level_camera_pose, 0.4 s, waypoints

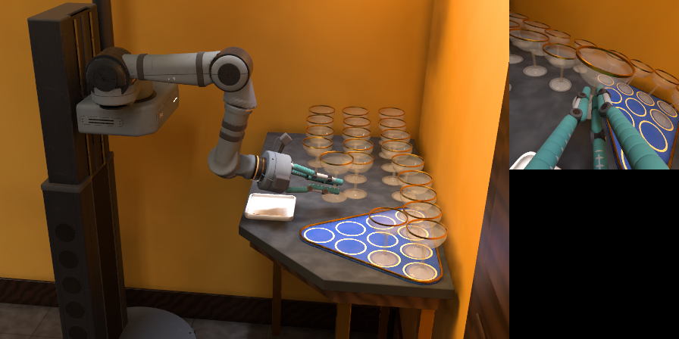R 212 723 1537, 95 28 15, 32 -83 -46, 15. Base. Camera 801, 0 40 91, 100 -1 0
R553681634595528515532417454015 B500500500

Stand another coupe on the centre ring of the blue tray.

R571681604592528474509417445010
